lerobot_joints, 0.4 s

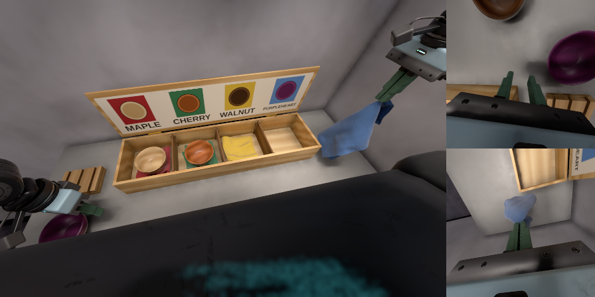R joints 135 82 -95 104 -81 110 -67, 389 -492 309, -1 -1 -100, 100 0 -1, 2. L joints 82 83 -79 132 86 -76 30, 314 333 97, -6 -17 -98, 30 94 -18, 31. Torso joints 464. Base. Head -12 55. Camera 147 -14 550, 56 -11 -82, -20 -98 0
{"right_j1.pos": 134.6, "right_j2.pos": 81.9, "right_j3.pos": -94.6, "right_j4.pos": 103.8, "right_j5.pos": -81.5, "right_j6.pos": 109.6, "right_j7.pos": -66.9, "right_grip.pos": 2, "left_j1.pos": 82.4, "left_j2.pos": 83.2, "left_j3.pos": -78.5, "left_j4.pos": 132.0, "left_j5.pos": 86.5, "left_j6.pos": -75.8, "left_j7.pos": 30.1, "left_grip.pos": 28, "t1.pos": 463.6, "forward.pos": 0.0, "left.pos": 0.0, "turn_left.pos": 0.0, "pan.pos": -11.5, "tilt.pos": 55.4}

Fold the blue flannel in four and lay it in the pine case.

{"right_j1.pos": 134.6, "right_j2.pos": 81.9, "right_j3.pos": -94.7, "right_j4.pos": 103.8, "right_j5.pos": -81.5, "right_j6.pos": 109.6, "right_j7.pos": -66.9, "right_grip.pos": 0, "left_j1.pos": 82.4, "left_j2.pos": 83.2, "left_j3.pos": -78.5, "left_j4.pos": 132.0, "left_j5.pos": 86.5, "left_j6.pos": -75.8, "left_j7.pos": 30.1, "left_grip.pos": 28, "t1.pos": 463.6, "forward.pos": 0.0, "left.pos": 0.0, "turn_left.pos": 0.0, "pan.pos": -11.5, "tilt.pos": 55.4}
